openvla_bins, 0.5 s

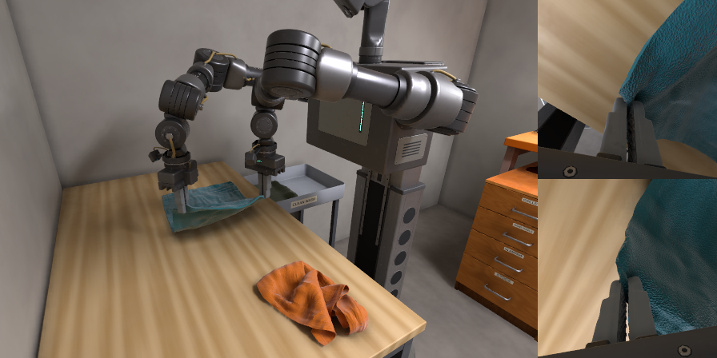R -231 77 808, 0 92 39, 31 -37 88, 5. L -12 41 886, 0 92 38, -79 -23 56, 4. Base. Camera 1320, 0 -92 -39

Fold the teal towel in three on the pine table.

115 71 134 125 137 138 9 124 82 106 122 176 154 8 128 128 128
